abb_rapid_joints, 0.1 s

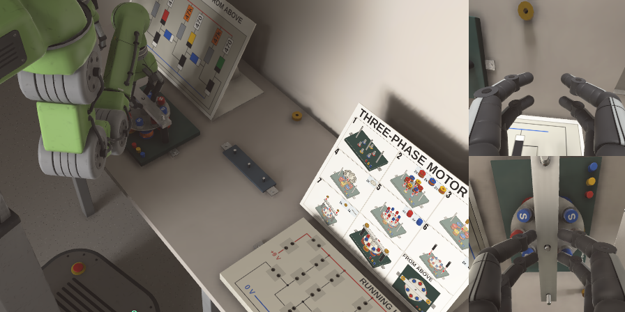R joints -32 -13 56 66 124 141 -10, 426 12 880, 0 -1 -100, -97 24 0, 25, tips 18 -20 146, 18 21 146, -18 21 146, -18 -20 146. L joints 11 -16 66 58 128 138 18, 481 278 891, 0 0 -100, 13 99 0, 36, tips 18 26 147, 18 -26 147, -18 -26 147, -18 26 147. Torso joints 740. Base. Camera -352 -910 2005, 52 41 -75, 62 -78 0
T_ROB_R: MoveAbsJ [-31.8,-12.9,56.3,66.0,124.3,141.4,-9.6], vmax, fine, tool0;
T_ROB_R: g_MoveTo 25.1;
T_ROB_R: Set_thumb [17.9,-19.8,145.9];
T_ROB_R: Set_index [18.4,21.3,146.1];
T_ROB_R: Set_middle [-18.4,21.3,145.9];
T_ROB_R: Set_ring [-18.4,-19.9,145.9];
T_ROB_L: MoveAbsJ [11.4,-15.8,65.6,58.3,127.6,138.0,18.4], vmax, fine, tool0;
T_ROB_L: g_MoveTo 36.2;
T_ROB_L: Set_thumb [18.3,26.1,147.0];
T_ROB_L: Set_index [18.4,-26.1,147.1];
T_ROB_L: Set_middle [-18.4,-26.1,146.8];
T_ROB_L: Set_ring [-18.4,25.9,146.5];
Set_torso [740.1];
Set_base [0.0,0.0,0.0];

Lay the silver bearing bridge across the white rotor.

T_ROB_R: g_MoveTo 27.8;
T_ROB_R: Set_thumb [17.9,-21.2,145.9];
T_ROB_R: Set_index [18.4,22.2,146.1];
T_ROB_R: Set_middle [-18.4,22.2,145.9];
T_ROB_R: Set_ring [-18.4,-20.8,145.9];
T_ROB_L: MoveAbsJ [11.4,-15.9,65.6,58.3,127.6,138.1,18.4], vmax, fine, tool0;
T_ROB_L: Set_index [18.4,-26.2,147.1];
T_ROB_L: Set_middle [-18.4,-26.2,146.8];
T_ROB_L: Set_ring [-18.4,26.0,146.5];
